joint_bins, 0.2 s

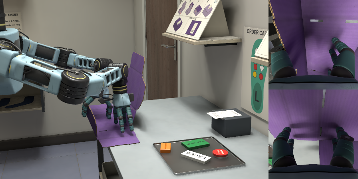R joints 67 31 -76 89 -114 92 145, 519 -132 828, 5 -6 -100, -1 100 -6, 112, tips 19 -66 131, 19 67 131, -19 65 131, -19 -66 131. L joints 66 22 -78 90 -102 96 68, 433 45 828, -20 -1 -98, 98 2 -20, 95, tips 19 56 131, 19 -56 131, -19 -55 131, -19 56 131. Torso joints 657. Base. Camera 241 -1521 1326, 22 94 -24, 97 -24 -3

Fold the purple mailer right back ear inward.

128 128 128 129 128 128 129 255 128 128 128 128 128 128 128 129 127 128 128 128 128 128 128 129 128 128 129 184 128 126 128 128 130 128 128 130 128 128 126 128 128 128 128 128
